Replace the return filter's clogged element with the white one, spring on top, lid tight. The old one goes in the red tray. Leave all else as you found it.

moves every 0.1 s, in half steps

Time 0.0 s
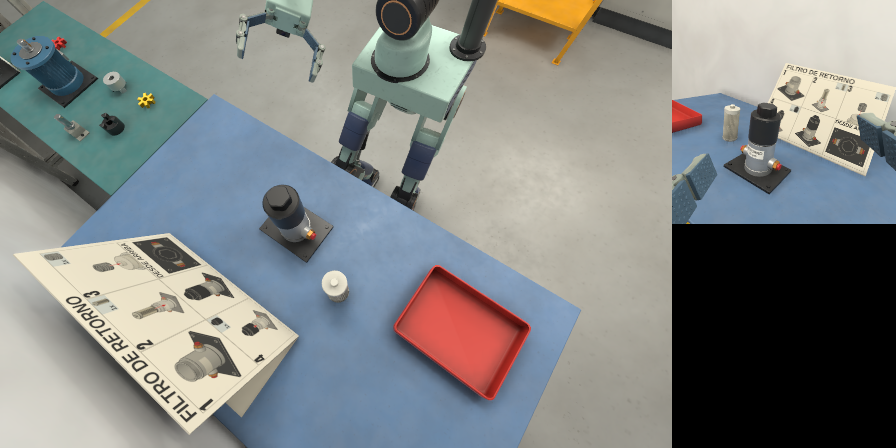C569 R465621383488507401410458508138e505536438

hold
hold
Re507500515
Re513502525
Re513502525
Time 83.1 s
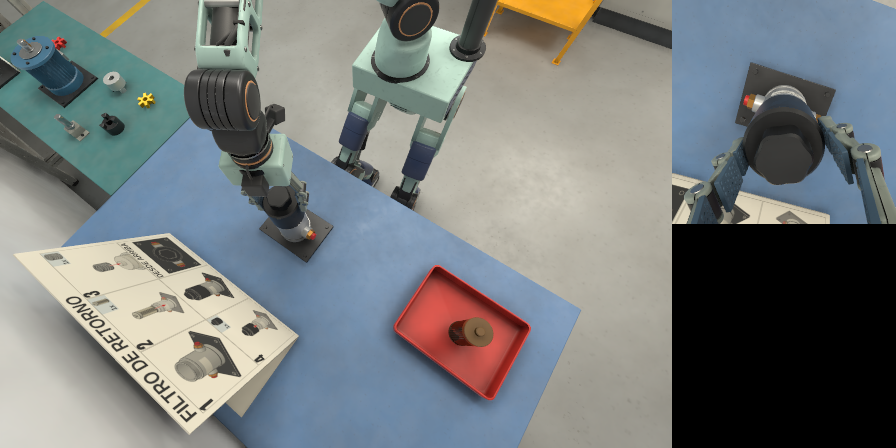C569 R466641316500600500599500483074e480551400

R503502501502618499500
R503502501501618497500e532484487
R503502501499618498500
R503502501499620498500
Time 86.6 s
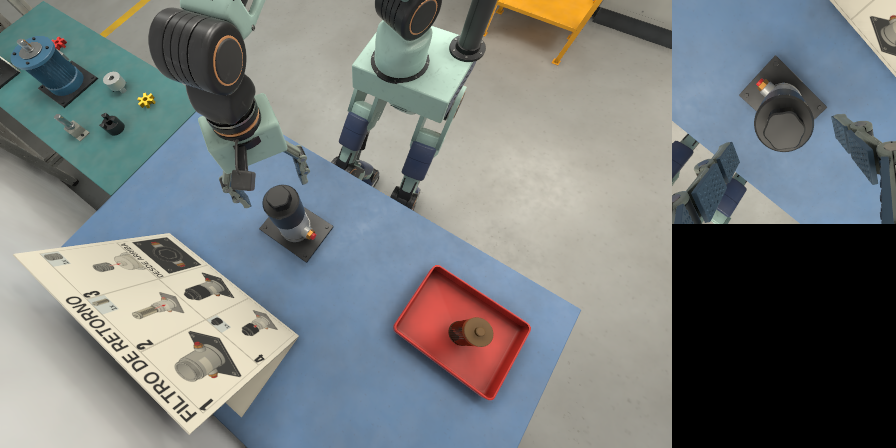C569 R467626316500600499408500460100e504539395

R516426525476500515500
R520444532473500517500
R519460530474500519500
R516470525476500518500
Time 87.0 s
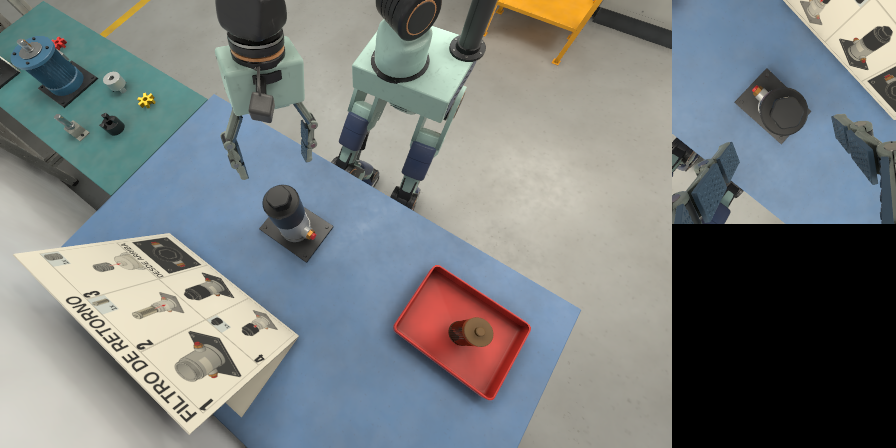C569 R471613322488597480409481462100e524531410

R513476520481500512500
R505488511492500505500
hold
hold
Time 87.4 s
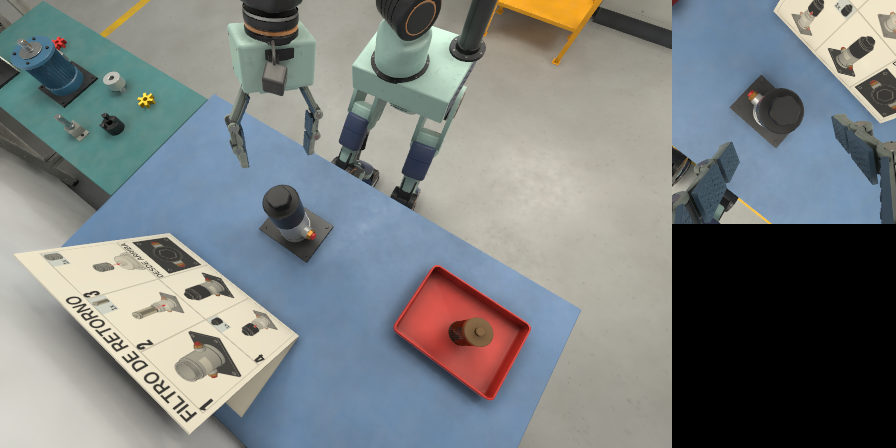C569 R472610325482594471411472464100e534530416

hold
hold
hold
hold
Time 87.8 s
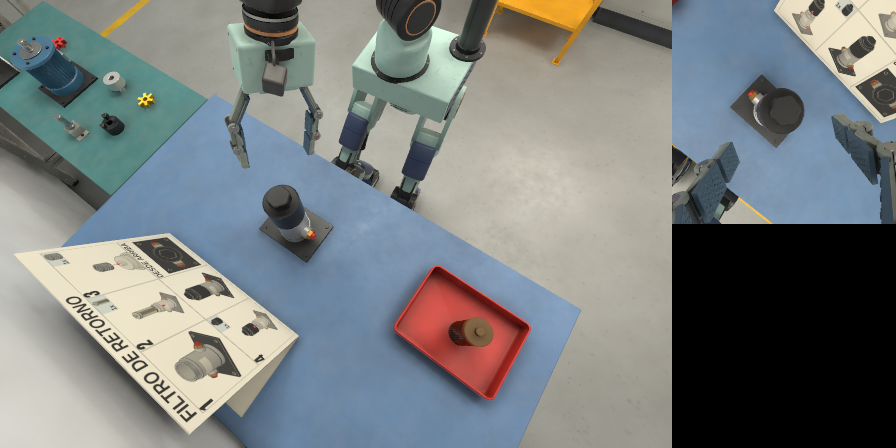C569 R472610325482594472411473464100e534530415

hold
hold
hold
hold
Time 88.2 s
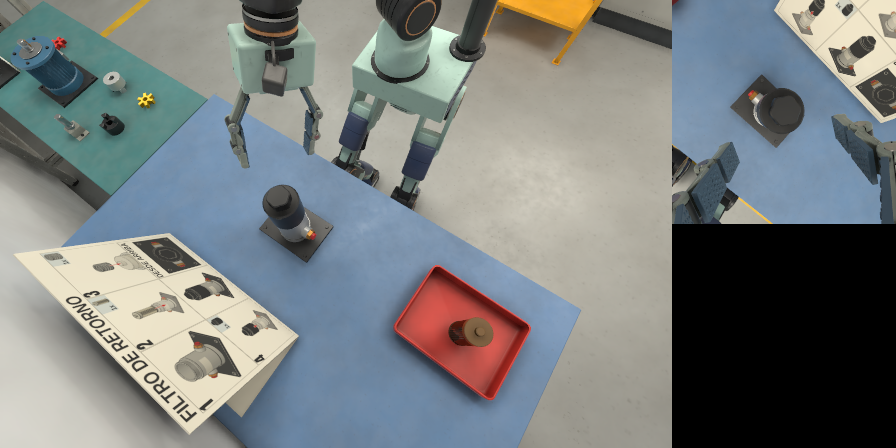C569 R472610325482594472411473464100e534530415

done
